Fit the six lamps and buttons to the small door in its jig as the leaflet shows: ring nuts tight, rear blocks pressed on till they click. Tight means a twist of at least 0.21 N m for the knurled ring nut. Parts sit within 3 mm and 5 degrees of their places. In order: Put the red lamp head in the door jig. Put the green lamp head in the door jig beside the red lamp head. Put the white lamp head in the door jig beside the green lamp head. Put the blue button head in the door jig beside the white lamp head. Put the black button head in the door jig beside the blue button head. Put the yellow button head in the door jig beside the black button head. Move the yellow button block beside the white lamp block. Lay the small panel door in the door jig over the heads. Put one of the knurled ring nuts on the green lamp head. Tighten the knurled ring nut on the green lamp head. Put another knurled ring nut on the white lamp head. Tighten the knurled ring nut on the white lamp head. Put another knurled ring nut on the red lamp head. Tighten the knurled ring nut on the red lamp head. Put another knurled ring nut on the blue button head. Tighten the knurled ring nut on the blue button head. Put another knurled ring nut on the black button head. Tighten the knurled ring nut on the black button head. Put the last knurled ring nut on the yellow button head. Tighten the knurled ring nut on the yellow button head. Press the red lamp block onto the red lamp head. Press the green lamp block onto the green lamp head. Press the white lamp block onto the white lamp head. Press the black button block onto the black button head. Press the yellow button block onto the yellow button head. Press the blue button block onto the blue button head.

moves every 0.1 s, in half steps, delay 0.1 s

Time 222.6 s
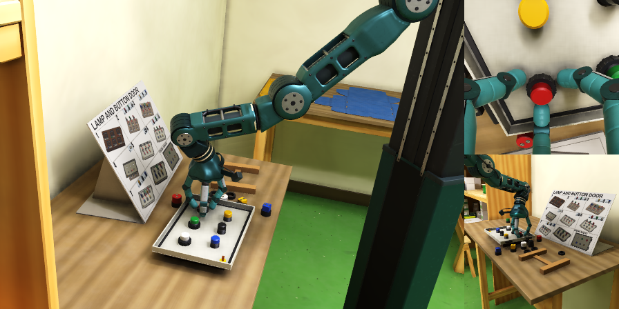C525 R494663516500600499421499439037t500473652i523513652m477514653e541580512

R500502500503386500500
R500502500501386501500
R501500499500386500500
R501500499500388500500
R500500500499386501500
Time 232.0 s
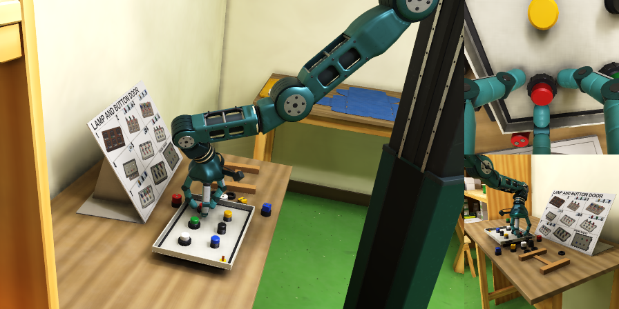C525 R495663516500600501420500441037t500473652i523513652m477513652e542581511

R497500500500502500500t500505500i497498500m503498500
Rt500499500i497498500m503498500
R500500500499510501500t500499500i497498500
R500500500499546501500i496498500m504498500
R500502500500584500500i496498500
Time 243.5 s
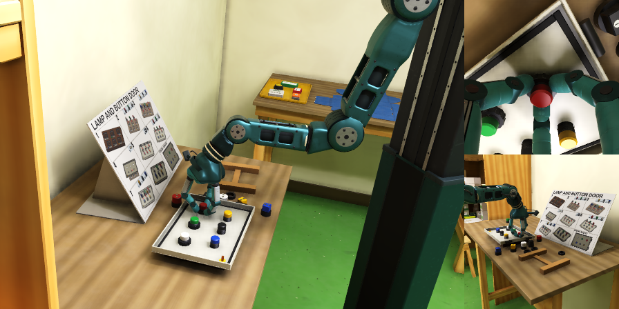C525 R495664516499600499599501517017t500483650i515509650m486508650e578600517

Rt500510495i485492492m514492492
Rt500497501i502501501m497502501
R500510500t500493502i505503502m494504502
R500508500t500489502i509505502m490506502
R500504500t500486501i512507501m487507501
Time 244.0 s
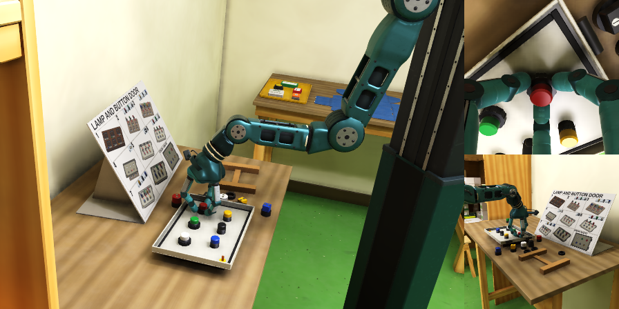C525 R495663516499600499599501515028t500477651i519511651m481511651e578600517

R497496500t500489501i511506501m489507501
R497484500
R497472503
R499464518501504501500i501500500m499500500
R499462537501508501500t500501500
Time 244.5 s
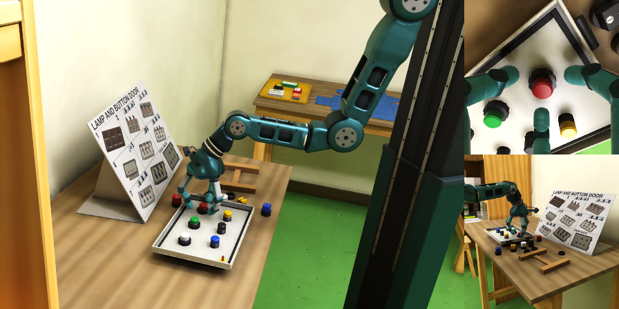C525 R494659516500600500599500515053t500465652i530517652m470517652e578600517

R496474570501514499500
R493490599501520499500
R493500616500524500500
R494504619500524500500
R494504619503522500500
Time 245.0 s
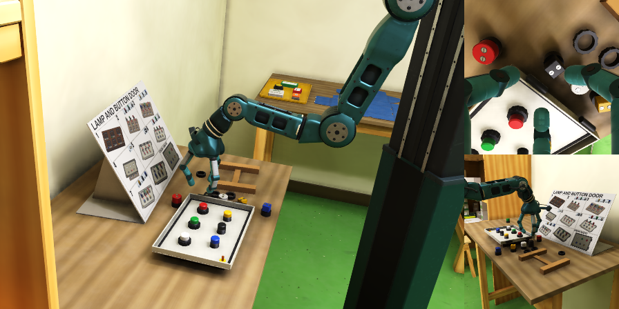C525 R493655540500600500600500497052t500466652i530517652m470517652e575599522

R496502619503522500500
R496502616503522500500
R495504612503518500500
R494508601503514500500
R496512581503512500500
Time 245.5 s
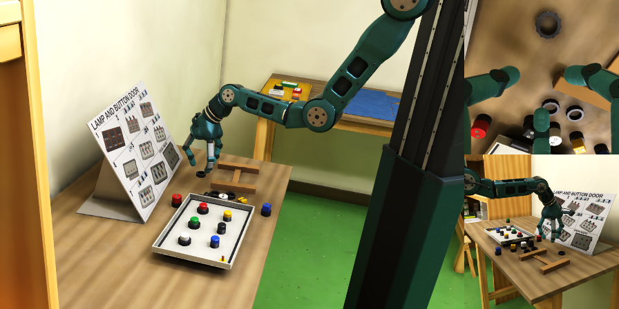C525 R492656571501600501598499478052t500466652i530517652m470517652e567595533

R499520554501508501500
R500524530501504501500
R500516511
hold
R500502500
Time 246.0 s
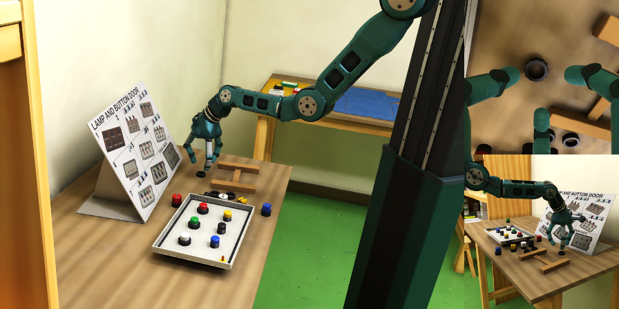C525 R492661582500600501596500473052t500466652i530517652m470517652e562591540

hold
R500500500
R499500499
R493512499499498499500
R487522502497496500500
R490530502
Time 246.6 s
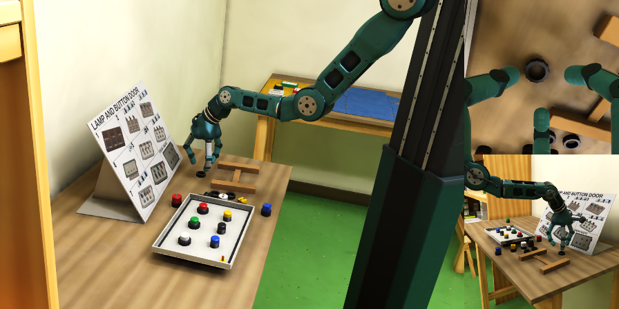C525 R491662582501600501597500474052t500466652i530517652m470517652e561590541

R496534502
R500532500
R500524500
R500514500
hold
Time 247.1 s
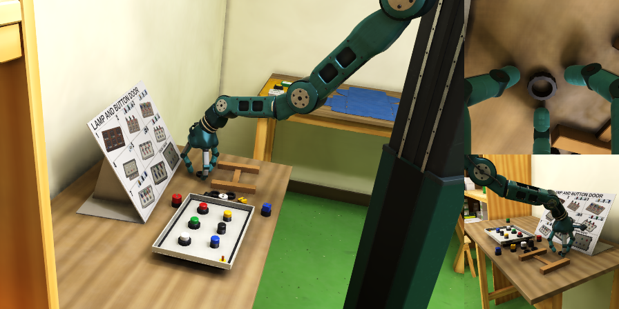C525 R490670582500600500597500475052t500466652i530517652m470517652e557587544

Rt500499501i500500501m500500501
hold
Rt500502501i499499501m501499501
R501502499t500508500i494496500m506496500
R501500499t500513500i489494500m510494500
Rt500514500i489494500m511494500
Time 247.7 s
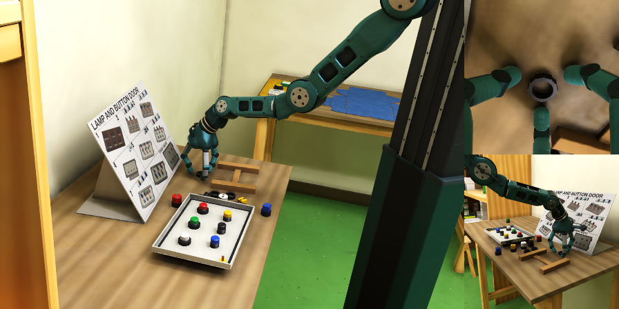C525 R490670582500600500597500475049t500469653i529517653m471517653e557587544

Rt500513500i489494500m511494500
Rt500506500i489494500m511494500
Rt500503498i496498498m504498498
R501502499t500506496i492495495m508496495
R501500499t500510494i488493492m512493492
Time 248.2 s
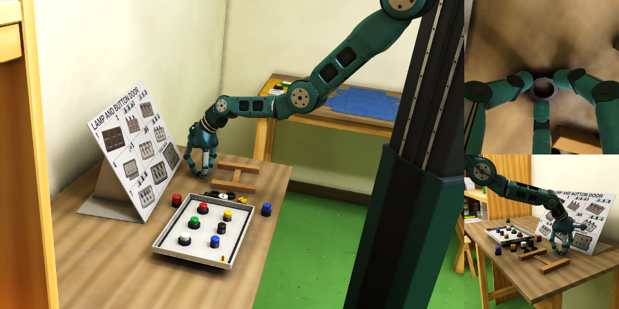C525 R489670582500600500597500475027t500480654i520511655m480512655e557587544

R500492500
R500484500m511494494
R500476500t500508497m511494495
R501468499
R500464500
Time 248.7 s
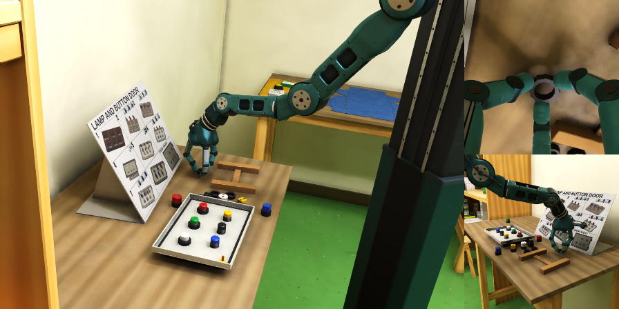C525 R490667582500600500597500475026t500482652i520511653m480511652e559588543

R500466500
R500478500
hold
hold
hold
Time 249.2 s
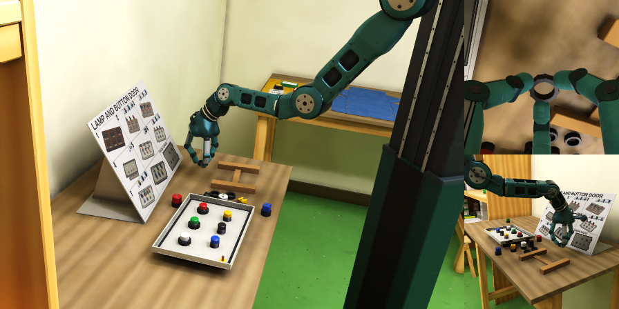C525 R490660582500600500597500475026t500481653i520511653m480511652e561590542

hold
hold
R497500500
hold
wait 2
R504476493507488498500
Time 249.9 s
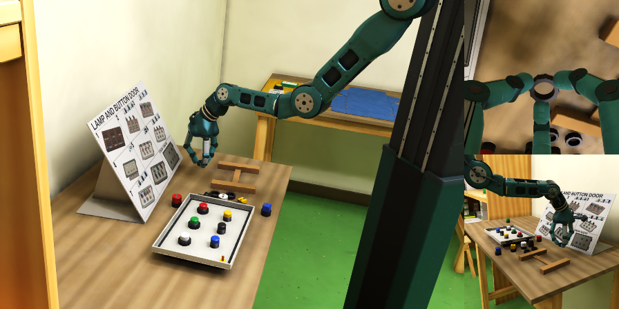C525 R489660582500600500597500475026t500481653i520511653m480511652e560589542

R511456483518472495500
R517458467535450491500
R525470452550432487500
R528480447557424485500
R529490445559420486500
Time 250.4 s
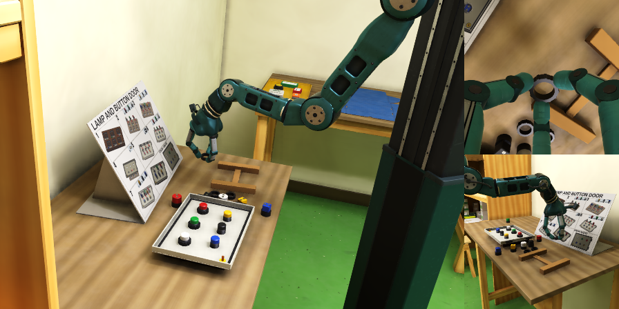C525 R493652576502597525599496509026t500481653i520511653m480511652e568595533

R530498446558418488500
R529502448558418488500
R528502449559418489500i488494494m511495495
R526502448559418492500i488494494m511495495
R525504447559418492500i488494494m511495495
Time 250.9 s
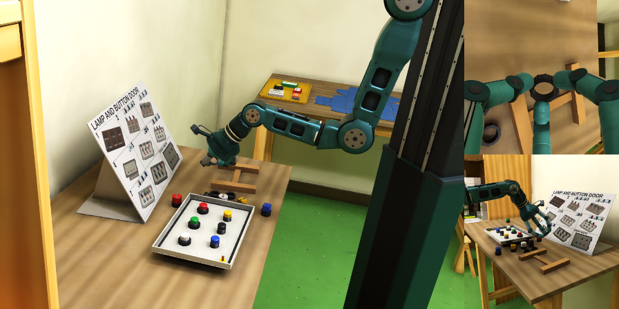C525 R500650563474570566566463565026t500481652i520511653m480511652e590602519

R525504447559418492500m512495495
R523502448559418495500m512495495
R519502450559418495500m512495495
R518502448559418495500m512495495
R518502448559416498500i488494494m512495495
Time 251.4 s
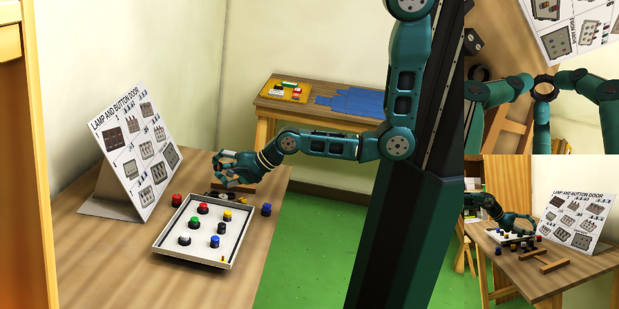C525 R505649548426536557509422561026t500482652i520511652m480512652e612602514

R515502448558418499500i488494494m512495495
R511502450558420499500m512495495
R508500450558420499500i488494495m512495495
R506500449559420500500i487494495m512496495
R505498447559420500500i487494495m512496495
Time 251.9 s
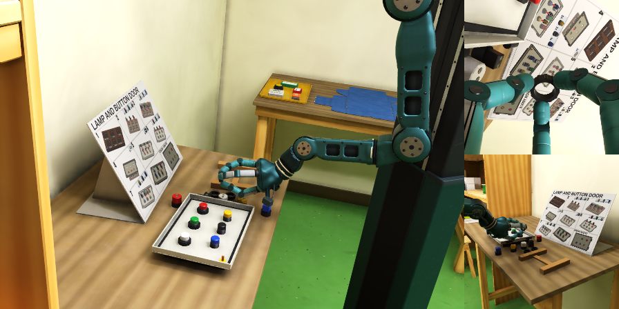C525 R508649533402520503480402505026t500482652i520512652m480511652e619600508

R503498446561418502500i487494495m512496495
R501498446560418503500i487494495m512496495
R499496445560416503500i487494495m512496495
R498496443561416505500t500507497i487494494m512496495
R496496445563416506500i487494494m512496495
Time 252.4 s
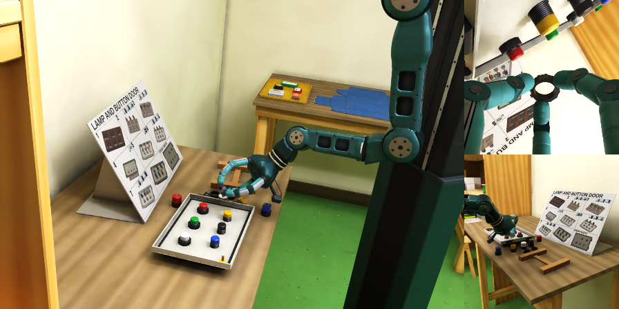C525 R509649517422533447504418443026t500482652i520512653m480511652e613601510

R492496444560418506500i487494494m512496495
R491496442558418508500i487495494m513496495
R491496442560418509500i487495494m513496495
R489494441560418509500i487495494m513496495
R488496442560420509500i487495494m513497495
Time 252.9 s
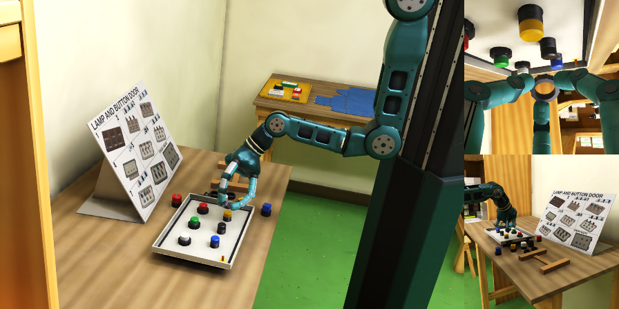C525 R508649501470568433561459432026t500482652i520512652m480511652e602603516

R486498441558420510500i487495495m513497495
R488498440557420512500i487495495m513497495
R488500440557422512500t500506497i487495495m513497495
R489504447551430512500i486494494m513497495
R490510455544438511500i486494494m513497495
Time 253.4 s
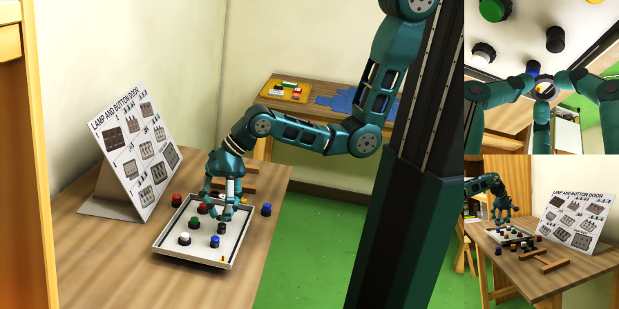C525 R506649486501596471598494483026t500482652i520512652m480511652e587602514

R493516466533454509500i486494494m513497495
R495520476521470506500i486494494m513497495
R497516489511484502500i486495494m513497495
R500506497504494501500i486495494m513497495
R500500500i485495494m513497495
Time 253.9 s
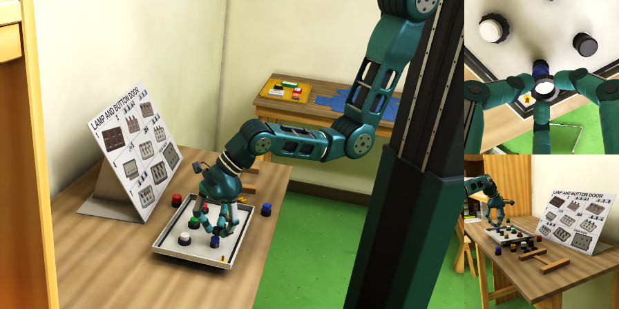C525 R504653478500600500598500520026t500482652i520512652m480511652e581601509

Ri485495494m513497495
R500500500t500505498i485495494m513497495
R496502499i486495494m513497495
R492504500i486495494m514497495
R492508500500502500500i486495494m514497495
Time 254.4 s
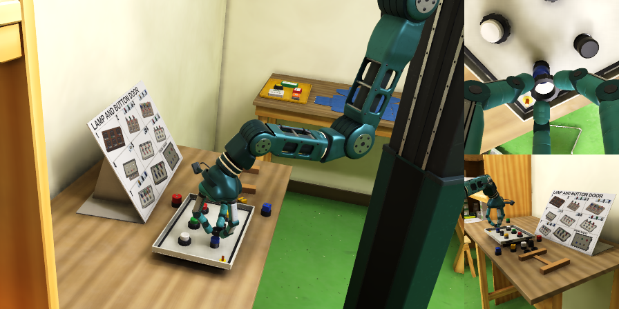C525 R504653478500600500598500521026t500482652i520511652m480511652e581601509

R496512502i485495494m514497495
R500514500i486495494m513497495
R501518499i486495494m513497495
R501518499t500504499i487496495m512498496
R500518500t500502499i489497495m510498496
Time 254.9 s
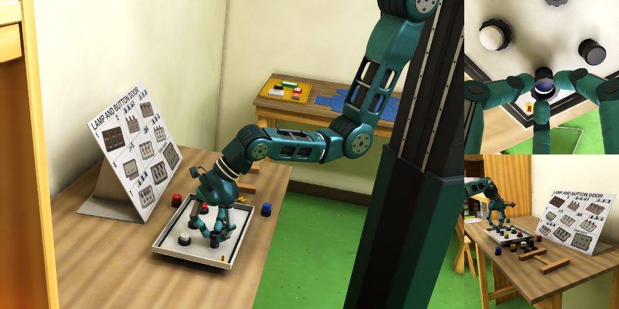C525 R503657478500600500598500520026t500482652i520511652m480511652e580600508

R500516500i488497495m510498496
R500516500i488496495m510498497
R500514500i488496495m510498497
R500510500i488496495m510498497
R500506500i489497496m510498496
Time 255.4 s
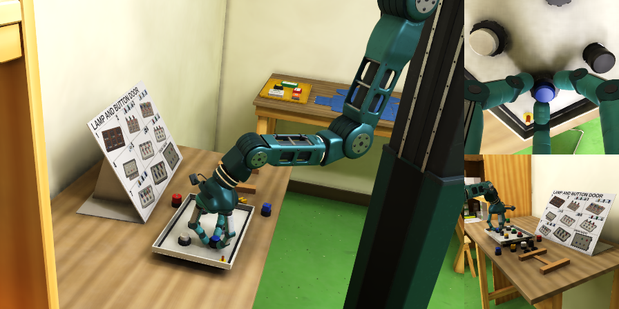C525 R503661478500600500598500520026t500481652i520511652m480512652e580600508

Rt500504499i488497496m511497496
Rt500505498i487496495m512497495
Rt500506498i486496495m514496495
R500504500500502500500i486496494m514496494
R501504501499532499500i486496495m513497495
R501502501499570499500i486496495m513497495
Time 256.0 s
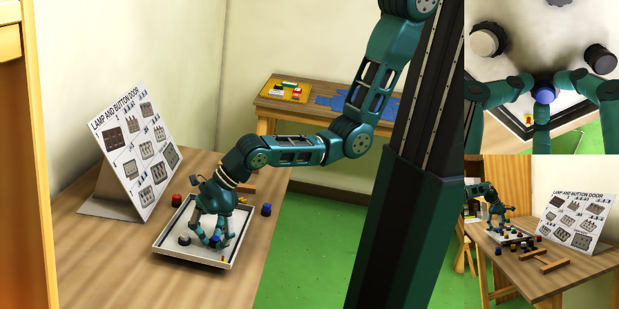C525 R503662478500600500598500520026t500482652i520511652m480512652e580600508

R501502501501592499500i486496495m513497495
R501504501501606499500i486496495m513497495
R501504501500614500500i486496495m513497495
R501502501500614500500i486496495m513497495
R501502501501614499500i486496495m513497495
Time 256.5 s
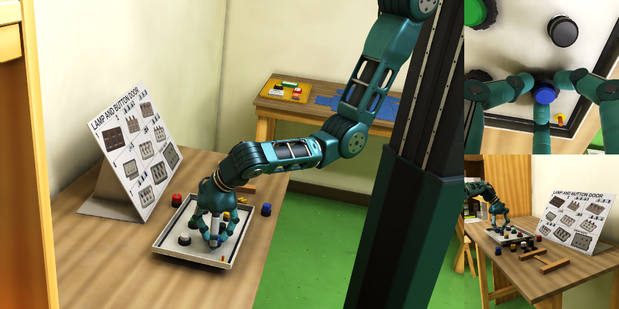C525 R503662479500600499580499440026t500482652i520511652m480511652e574598502

R501504499501614499500i486496495m513497495
R501504499503614497500i486496495m513497495
R501502499501616496500i486496495m513497495
R500502497501616496500i486496494m513497495
R500502497504616496500i486496494m513498495
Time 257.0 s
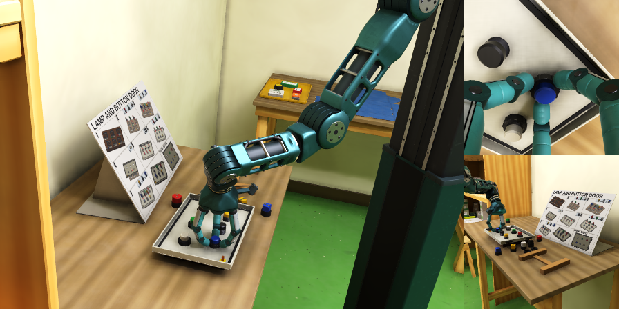C525 R504662479500600499486499401026t500482652i520512652m480511652e557588493

R500502497504614496500i486496494m513498495
R498502496503614497500i486496495m513498496
R498502496501614499500i486496495m513498496
R497502497500614500500i486496495m513498496
R497502497501614501500i486496495m513498495
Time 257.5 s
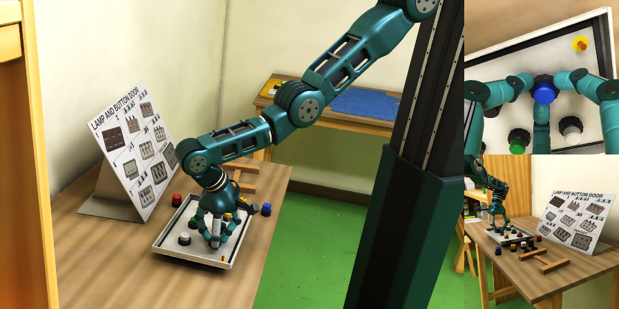C525 R504662478502600501407502464026t500482653i520511652m480511652e542578494

R497502497501616501500i486496495m513498495
R496502499499616501500i486496495m513498495
R496502499497614503500i486497495m513498495
R494504500497614503500i486497495m513498495
R496504502499616501500i486497495m513498495
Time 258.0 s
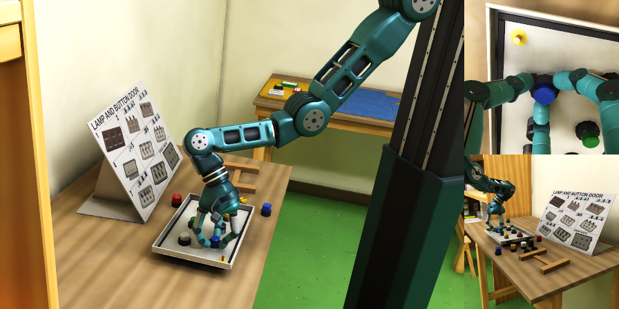C525 R504662478501600500423500564026t500482653i519511652m480512652e552588504

R496502502500616500500i486497495m513497495
R496504502500614500500i486497495m513498495
R496504502499614501500i486497495m513498495
R497502503499616501500i486497495m514497495
R499502504499610501500i486497495m514497495
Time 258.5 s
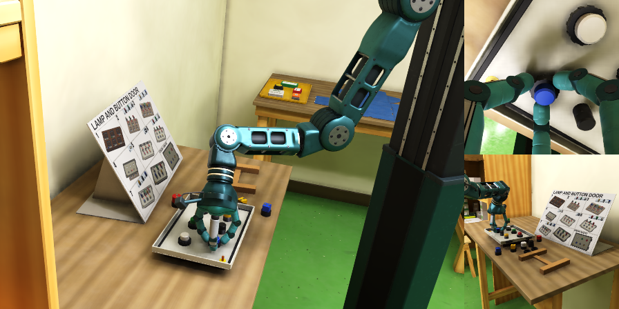C525 R503662477501600500520500598026t500482652i519511652m480512652e570598510

R499504504500604500500i486497495m514497495
R499504501500592500500i486497495m514497495
R500502500500556503500i486497495m514497495
R500502500500520503500i486497495m514497495
Ri486497495m514497495
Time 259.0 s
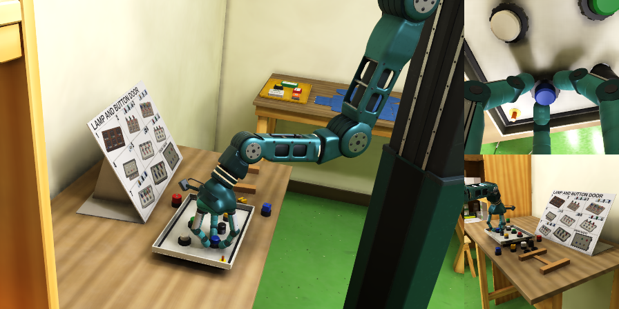C525 R503662478500600499586500551026t500482652i520511652m480512652e580600510

Ri486497495m514497495
Rt500503498i490498496m510498496
R503502503t500501499i496499499m504499499
R506504503500498500500t500499500i501500500m499500500
Rt500499500m499501500
R504502504501492499500t500498500i502501500m498501500
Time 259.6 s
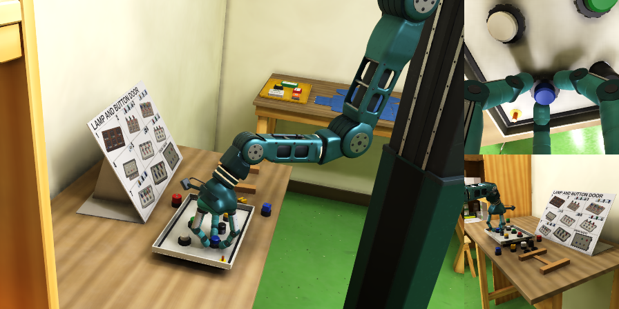C525 R503662478499600499587501550028t500481652i520512652m479512652e580600510

R503502503501460499500t500498500i502501500m498501500
R501502501500426500500t500495500i504502500m496502500
R500500500500404500500t500493499i502501500m497502500
R497498500500392500500m499501500
R497498500499386501500t500497500m501499500
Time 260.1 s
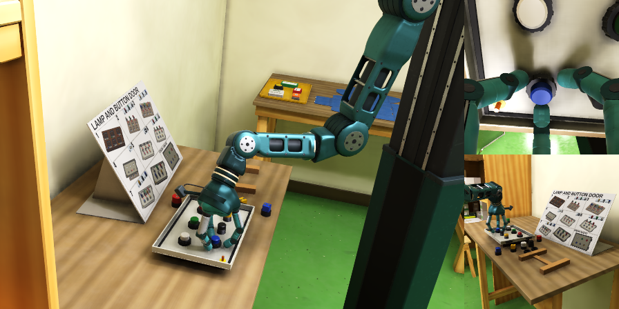C525 R504663478500600500554500584037t500475653i524514652m475514652e577600510

R497500500497386500500t500500501
R497500500500388500500
R497498500500386500500t500501500
R499498499501386499500
R499498499501386499500
